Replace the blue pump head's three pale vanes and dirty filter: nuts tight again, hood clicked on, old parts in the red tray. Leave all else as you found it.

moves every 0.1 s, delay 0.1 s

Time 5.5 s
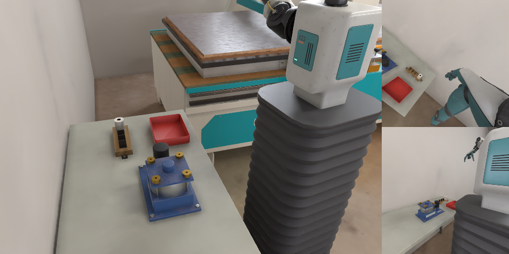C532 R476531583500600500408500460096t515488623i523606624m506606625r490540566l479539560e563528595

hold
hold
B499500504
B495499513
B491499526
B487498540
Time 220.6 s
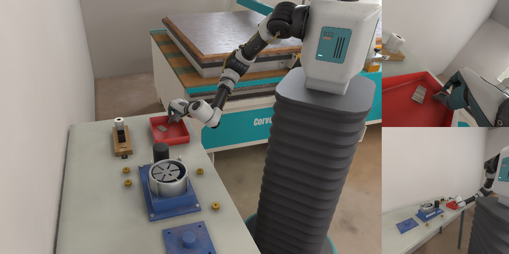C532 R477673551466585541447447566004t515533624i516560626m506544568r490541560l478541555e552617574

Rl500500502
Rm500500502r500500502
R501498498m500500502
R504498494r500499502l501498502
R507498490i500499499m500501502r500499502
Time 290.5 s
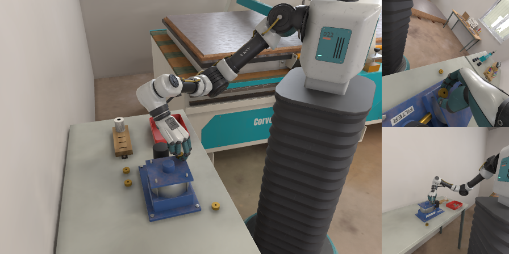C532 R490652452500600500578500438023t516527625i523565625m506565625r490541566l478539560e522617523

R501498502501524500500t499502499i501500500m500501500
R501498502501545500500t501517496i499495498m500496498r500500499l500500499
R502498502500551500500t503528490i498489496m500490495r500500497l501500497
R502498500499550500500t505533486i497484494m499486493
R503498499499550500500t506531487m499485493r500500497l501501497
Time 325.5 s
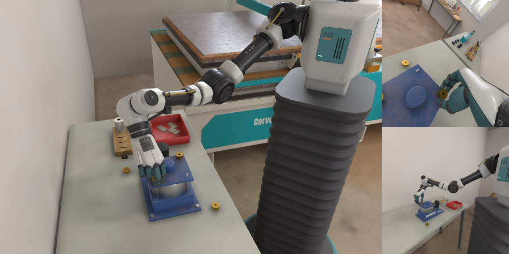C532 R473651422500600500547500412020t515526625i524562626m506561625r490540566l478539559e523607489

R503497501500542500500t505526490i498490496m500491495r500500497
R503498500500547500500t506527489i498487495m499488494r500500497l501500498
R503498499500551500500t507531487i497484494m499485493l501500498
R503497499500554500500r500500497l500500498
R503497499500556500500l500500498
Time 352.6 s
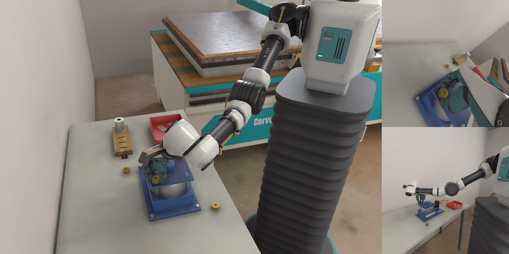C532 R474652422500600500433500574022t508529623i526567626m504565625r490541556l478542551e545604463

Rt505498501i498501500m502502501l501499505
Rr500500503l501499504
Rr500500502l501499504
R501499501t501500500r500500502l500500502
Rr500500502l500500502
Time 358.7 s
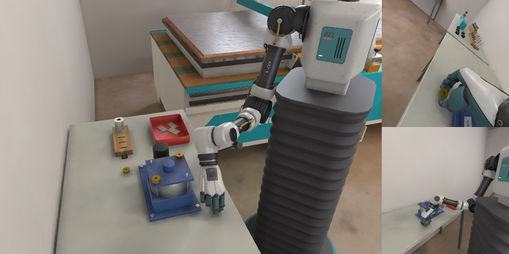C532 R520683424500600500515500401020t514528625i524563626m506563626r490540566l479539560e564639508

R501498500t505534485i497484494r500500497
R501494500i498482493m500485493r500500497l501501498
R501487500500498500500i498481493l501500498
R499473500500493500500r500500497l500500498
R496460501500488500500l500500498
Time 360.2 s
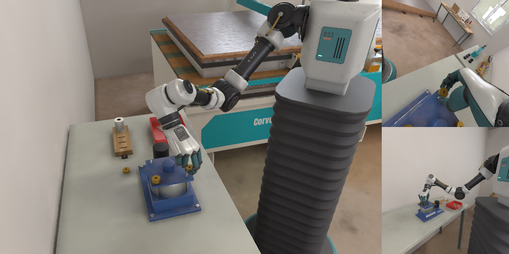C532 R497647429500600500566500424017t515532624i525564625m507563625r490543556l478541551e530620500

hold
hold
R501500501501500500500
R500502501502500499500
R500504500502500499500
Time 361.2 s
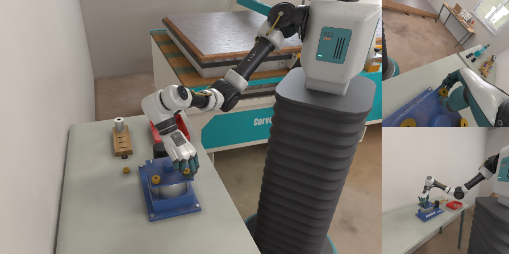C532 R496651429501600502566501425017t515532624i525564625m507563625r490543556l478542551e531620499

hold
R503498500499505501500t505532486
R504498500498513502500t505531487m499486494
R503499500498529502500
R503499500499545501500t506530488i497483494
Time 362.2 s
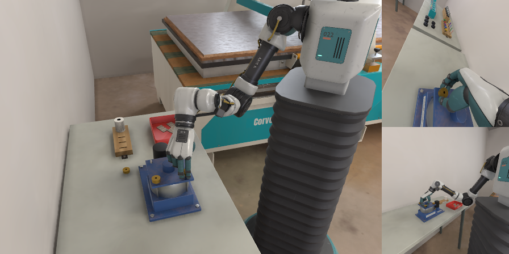C532 R496651429500600500473501404017t515531624i525563625m507563625r490543556l478542551e547633509

R502499499500553501500t505526490m499489495
R502499499501554500500i497485495
R501499499501554500500
R501499499501554500500t505528489i497484494m499488495
R501499499501554501500t505530488i497483494m499487495
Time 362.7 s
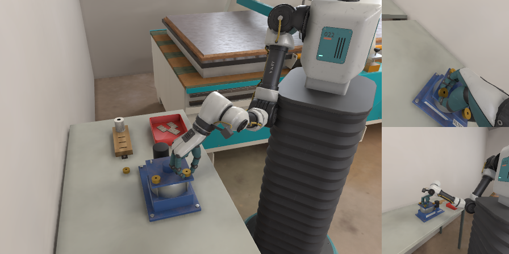C532 R497651429501600500405501470017t515531624i524564625m506563625r490543556l478542551e568635492

R501499499501555501500
R501499499501553500500t505527490i497485495m500489496
R501498500501535500500t502511497i499494498m500495498
R501498500501512501500t500499500i500501500m500501500
R501499500500485500500t500498500i500503500m500503500
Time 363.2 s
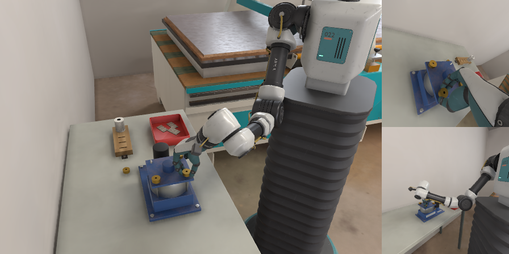C532 R497651429500600500416500555018t515530625i524564625m506563625r490543556l478542551e566626476

R501499500500461500500t501496500i500505500m500505500
R501499501500449500500t501495500i500505500m500506500r500499504l500499503
R501498501500445500500i500502500m500505500
R501497500499445500500t500499500m500501500r500498507l501498506
R501498500499444500500l500499503
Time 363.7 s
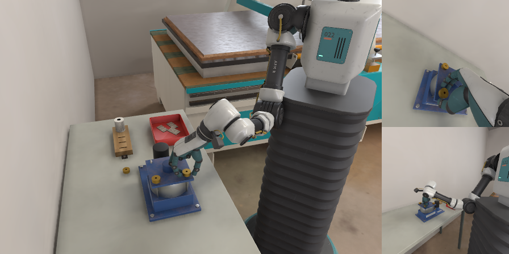C532 R496651429501600500400501491030t515524625i524569625m506570625r490542559l478541553e569633487

R501498500500446501500r500501503l500500503
R502498500500447501500r500500502l500500502
R502498500499449500500r500500502
R501499500500450499500
R501499500500448499500r500499501l501500501
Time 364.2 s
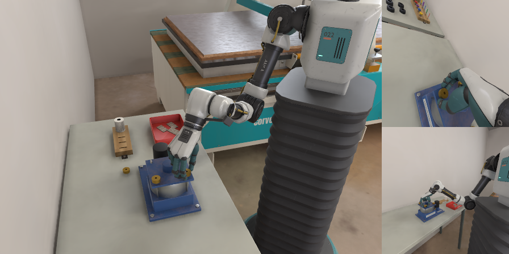C532 R497651429499600500453500411029t515525625i524569625m506569625r490541564l478540558e553635506

R501498500500446499500r500499501
R501498500500445499500t500506500i500495500m500495500l501500501
R500498500500444499500
R500497500500454499500t500506500i500495500m500495500
R501497500500476499500t499500500i500495500m500495500
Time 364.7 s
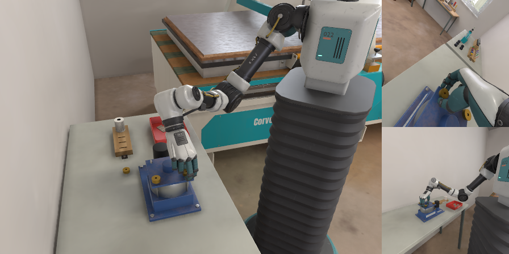C532 R496652429499600500550501413022t516528625i524565625m506565625r490540566l479539559e533624505

R502498500500504499500t500512496i499495498m500495498r500500499l500500499
R502498501501532500500t500526490i498490496m500491495r500500497l500500498
R501498502501549500500t502532487i498489495m499489494l500500497
R501497501500555500500t503531488i498488496m499487494r500500497
R502497499499555500500t504532487i498486495m499484493r500500497l501500498
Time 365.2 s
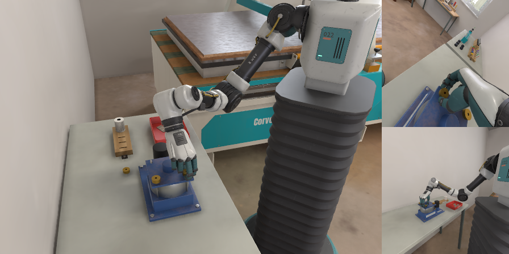C532 R496652429500600501531501405018t515531624i524563625m506564625r490540564l479539557e535626509

R502497499500553501500t504531487r500500497l501501498
R501497499500551501500r500500497l500501498
R501497499500551500500r500500497l500500498
R501497499501551500500t505531486l500500498
R500498499501553500500
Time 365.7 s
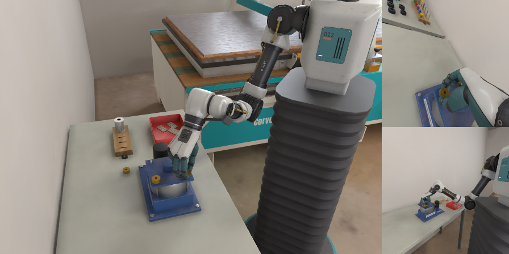C532 R497651429501600499438500421016t514531624i524562625m505563625r490540559l479540554e557636504

R501497499501555501500i497485494r500501498l500501498
R501497499502556500500
R500498499502556500500
R500497500501556500500r499502499l500501499
R501497500501552500500t503524491i497489496m500489495r499501500
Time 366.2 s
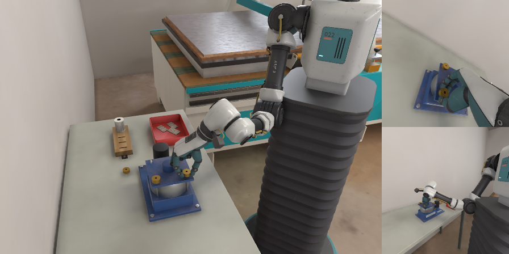C532 R497652429500600499401501511016t515531624i525562625m505563625r491541557l479541551e569632484

R501497500501532500500t501508498i499496499m500496499r500500501
R501497501501507500500t500499500i500501500m500501500r501499500l500499501
R501497501501479499500t501497500i501503500m500503500
R502498501501458499500t501496500i501505500m500505500
R502498501500447500500t500496500i500506501m501506500r499500503l501498502
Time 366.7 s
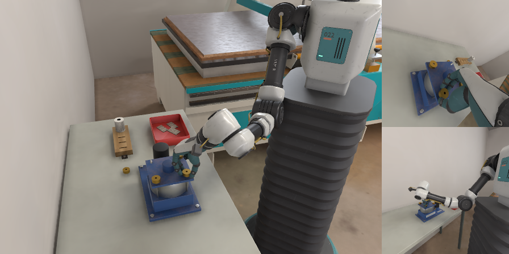C532 R496651429500600500411500545021t515528624i525564625m505565625r491541557l478541551e567627478

R502499501500445500500i499503500m501503500r499499504l501498505
R501499500500444500500t500499500i499501500r499499507
R501499500500445500500m501499500r500500505
R501499500500446500500l500500502
R502499500500448500500r500500502l500500502
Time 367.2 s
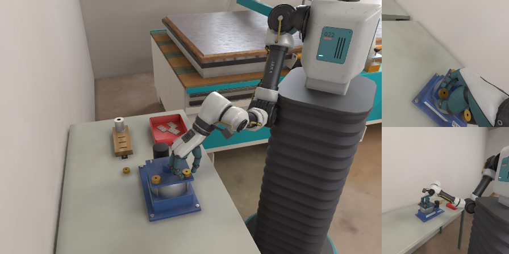C532 R496651429500600500414500448029t515524624i524568625m506569625r490540563l479539556e565636496

R502498500499449499500r500500502
R502499500500449499500l500500502
R501499500500448499500
R501499500500445499500t500501500
R501498500500444499500t500505500i500496500m500496500
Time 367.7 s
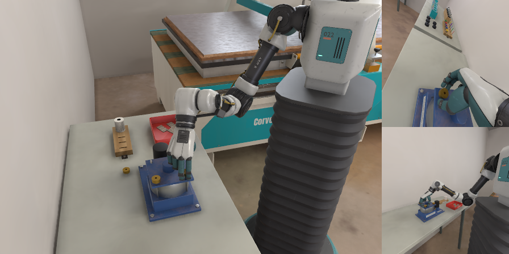C532 R497651429499600501494500400029t515524624i524568625m506569625r490540566l478539559e543631510

R501498500500444499500
R501497500500458498500t500505500i500496500m500496500
R502497500500481498500t500499500i500496500m500496500
Rm500496500
Rt500503499i499500500m500501500
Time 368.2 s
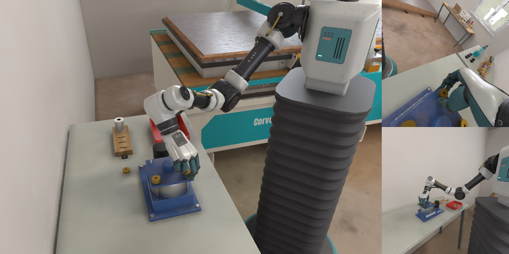C532 R496651429500600500567500425022t515527625i524564625m506564625r490540566l478539560e531621500

Rt501518495i499496498m500496497r500500499l501501499
Rt503528491i498490497m499490496r500500497l501501497
R501498500500505500500t504530488i498487495m499487494
R502498500500525500500t504532487i498485495m499485494r500500497l501500497
R502498500501545501500i498484494m500486493r500500497
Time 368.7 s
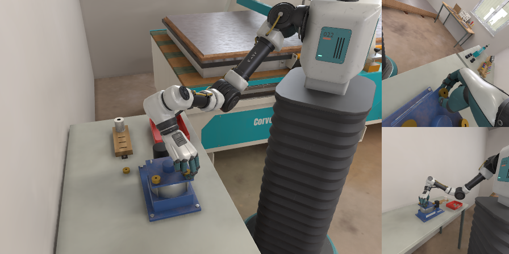C532 R496651429500600500565500424018t515530624i524563625m506562625r490540563l479540557e531621501

R502498500500554500500l500500498
R502498500499555500500t505531487r500500497l500500498
R502498500500554500500l500500498
R502498499500553501500r500501497l500501498
R502498499500552501500
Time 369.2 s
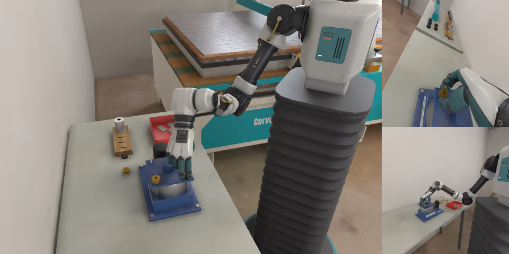C532 R496651429501600500477500403017t514531624i525563625m507563624r490540559l479540554e546633510

R502498499501551500500
R501498499501553500500t507531487r499501499l500501498
R501498500501554501500
R501498500501556501500
R501499499501557500500r500501499
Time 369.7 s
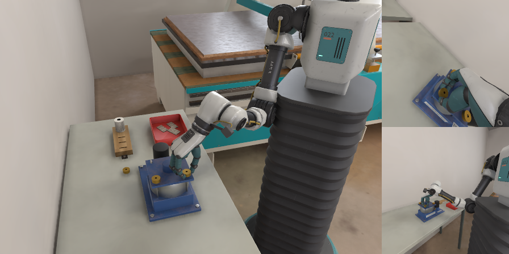C532 R496651429501600499407500464017t515530624i525563625m507562624r490541557l478541551e567636493

R501498499501556500500
R501498499501555500500t505529488i497486495m499488495
R501498499501539500500t502514496i498494498m499494498
Rt500499500i500501500m500501500r500499500
R501498500501487500500t501497500i501502500m501502500
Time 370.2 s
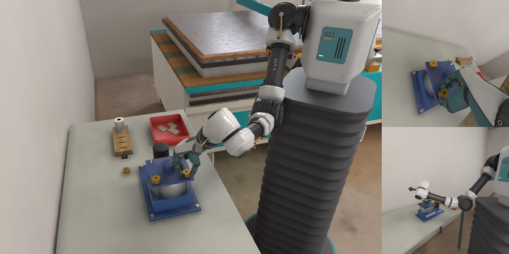C532 R497651429500600499416501555018t514530624i524563625m506562624r490542556l478542551e566626476

R502498500501462500500t501496500i501504500m501504500
R502499501500449500500i500504500
R502498501500446500500t500498500i500502500
R501498501500444501500t500498500r500500502l500499501
R501498500500444500500i499500500m500501500r500499504l500498505
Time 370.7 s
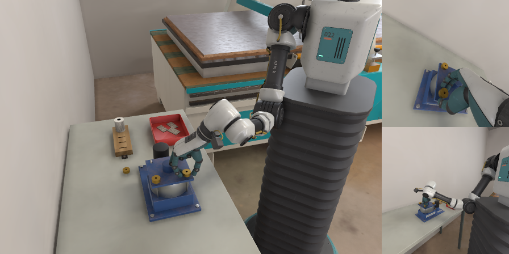C532 R497651429501600500400501493027t515526624i525568625m507567625r490541556l478542551e569633487

R501499500500446500500i499501500r500499507l500499504
R501499500499447500500m499501500
R501499500499448500500r500500504l501499504
R502498500500450499500l501499504
R502498500501449499500t500501500r500500502l501499504
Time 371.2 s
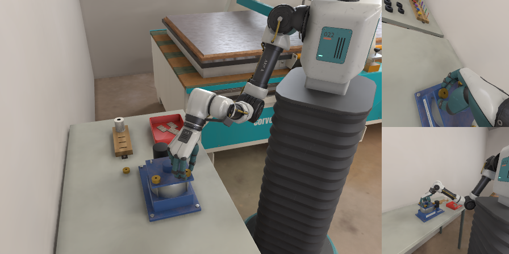C532 R496651429499600500452500412029t515524624i524569625m506568625r490540564l478540556e553636507

R501499500500446499500r500500502
R500499500500445499500t500505500i500492500m500496500l500500501
R500498501500445499500
R501497501500453499500t500504500i500496500
R501497500500473499500t500499500i500501500m500496500
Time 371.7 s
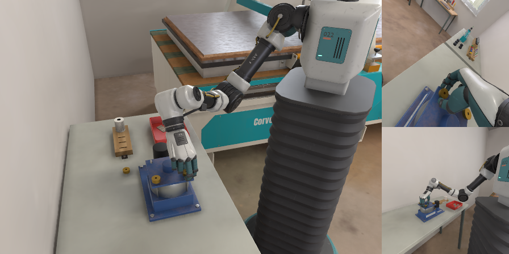C532 R497652429499600500548501412022t515527624i524563625m506565625r490540566l479539560e533624505

R501498500500500500500
R501499501500530500500t499504499i499499500m501500500
R501499502501549500500t500518496i498492498m500496498r500500498l500501498
R502498502500555500500t503527491i498487496m499490495r500500497l501500497
R502498500500554500500t505532487i498483494m499484492r500500497l501500497
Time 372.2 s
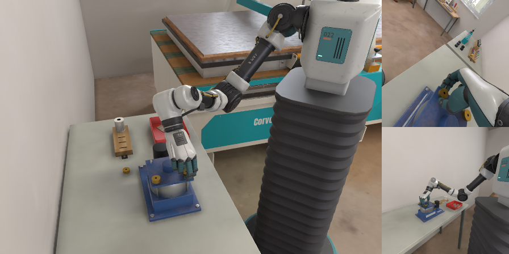C532 R496652429500600501532501405020t514529624i524564625m506564625r490540566l478539559e535626508

R501498499500554500500r500500497l501501497
R501498499500552501500i497482493m500483492r500500497l501500497
R501498499500551501500m499484493r500500497l500500498
R501498499501551500500t506531487r500500497l500500498
R501498500501553500500
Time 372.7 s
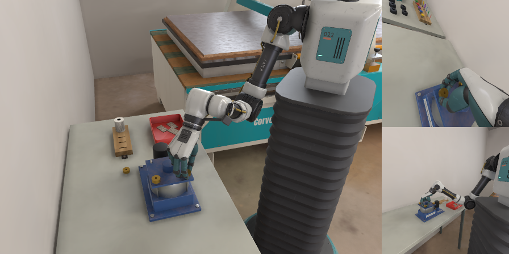C532 R496652429501600499439500420016t514531624i525562625m506563624r490540561l479539555e557636504

R501498500501555501500r500501497l500501498
R501498499501556501500
R501498499501557500500
R501498499501556500500m501487494r499501499l500501499
R501498499502553500500t504525490i496486495m500489495
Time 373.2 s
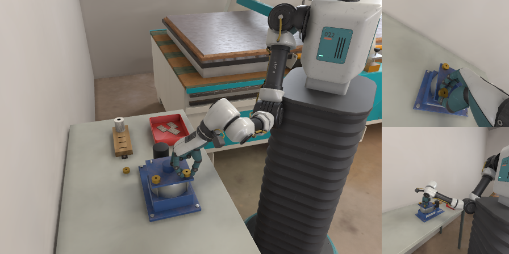C532 R497652429501600499400501510016t515531624i525562625m505561624r490541557l479540552e569632485

R501498500501534500500t502510497i498495498m500496498r500501500
R501498500501509500500t500499500i500501500m499501500r501499500l500499501
R502498500501481500500t500498500i501503500m500503500
R502498500501459500500t501496500i501505500m500505500
R502498500500447500500t500496500i500505500m501506500r500499502l501499502
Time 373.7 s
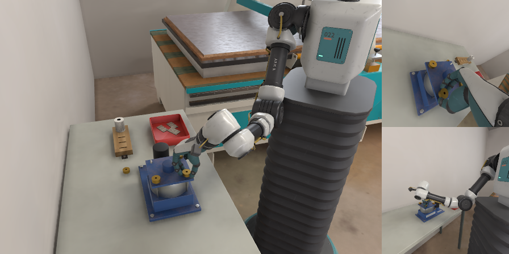C532 R496652429500600500412500547020t515528624i525563625m505563624r491541557l478540552e567627477

R501498500500445500500t500497500i499504500m501506501r499501505l501498503
R501499501500445500500t500499500m501502501r499500505l501499505
R501499500500445500500i499501500r500499504
R501499500500446500500r500499503l500500502
R502498500500448500500r500500502l500500502
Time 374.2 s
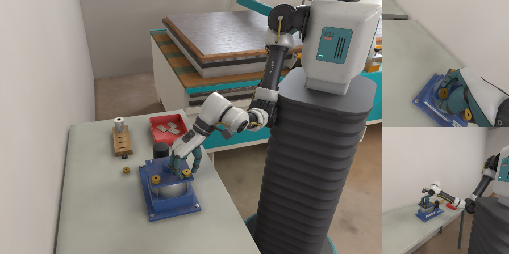C532 R496652429500600500413500450030t515524624i524569625m506569625r490540562l479539557e565636496

R502498500500449499500r500500502
R502499500500449499500
R501499500500448499500r500501502l500500501
R501499500500446499500
R501498500500445499500t500505500i500496500m500495500
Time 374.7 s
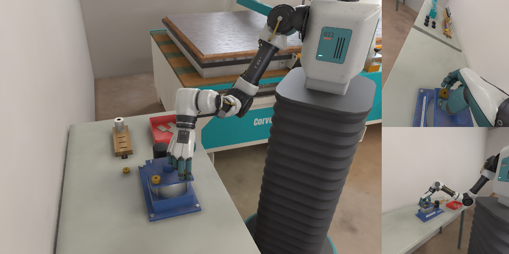C532 R497652429499600501493500400030t515524624i524569625m506569625r490540565l479539559e543632510

R500498500500445499500
R501497500500457499500i500496500m500495500
R502497500500478498500t500499500i500496500m500495500
Ri500496500
Rt499502499i499501500m500500499
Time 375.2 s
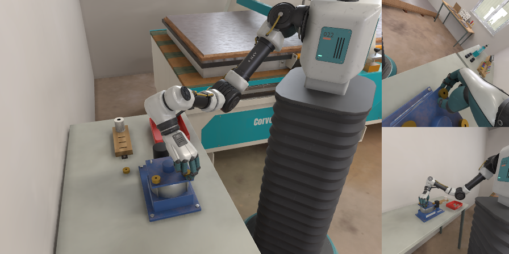C532 R496652429500600500566500425022t516526625i524564625m506563625r490540566l478539560e531621500

Rt500516496i499496498m500495497r500500498l501501499
Rt502528491i498490496m500489495r500500497l501500497
Rt504534487i498485495m499484493l501500497
R502498501r500500497
Rt502525491i498489497m500487495r500500497l501500497
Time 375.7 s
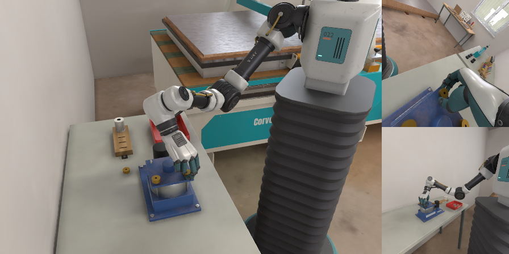C532 R496652429501600500567500425018t516529624i524562624m506562625r490540564l479539557e531621500

R501498501500500501500t502523492i498491497m501489495r500500497
Rr500500497l500500498
R502498501i499490497m499488495r500500497l500500498
R502498501500504500500
R501498501500523500500r499501498l500501498
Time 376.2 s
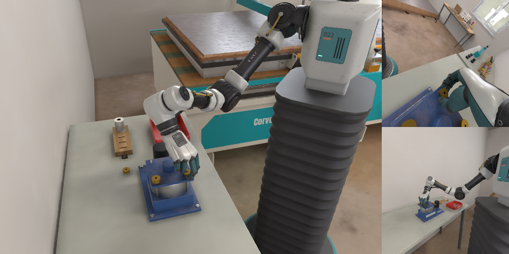C532 R496652429500600500567500426018t516529624i523563625m507562625r491540559l479539554e531621500

R502498501500544500500
R502499501500554500500t503524491i498489496m500487494r500501498
R502499500500555500500t503527489i497487495m499485493r500501499l500501499
R502498500500553500500t504530488i497486495m499483492
R501498500500553501500t504531487i497485495r500501499
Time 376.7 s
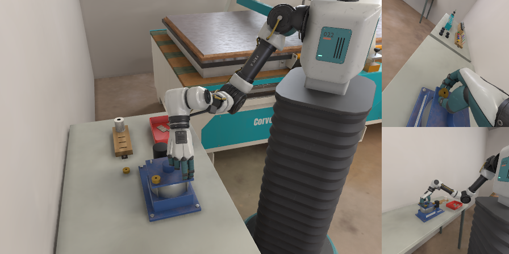C532 R497652429501600500499500400018t515530624i524562625m506563625r490541557l479540552e541630511

R501498500501551501500r500501499l500501500
R501498500501551500500i498485494r500501499
R501499500501553500500
R501499501501554501500
R501498501502556500500t502527489i498487495m500485493
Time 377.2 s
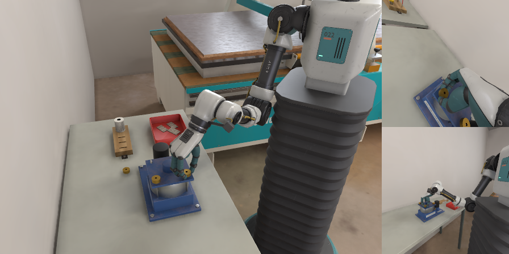C532 R497652429501600499412500453017t516530624i524562625m506562625r490543556l478542551e567636494

R501498501502556500500t503529488i498486495m500484492
R501498501501555500500t503531487m499483491
R501498501500555500500t503530488m498484492
R501498501500541501500t501515496i498494498m499492497
Rt499500500i500501500m501500500
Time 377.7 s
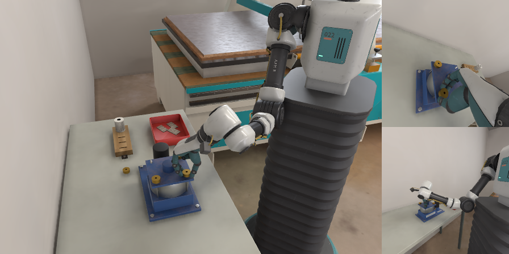C532 R496652429501600499410501543017t517530624i524562625m506562625r490543556l478542551e567628478

R502498501500489500500t500498500i500503500m501503500
R502498501500464499500t500497499i500504500m501505500
R502499501500450500500t500497499i500504500
R501498500500445501500t500497500
R501498500500444501500m500501500
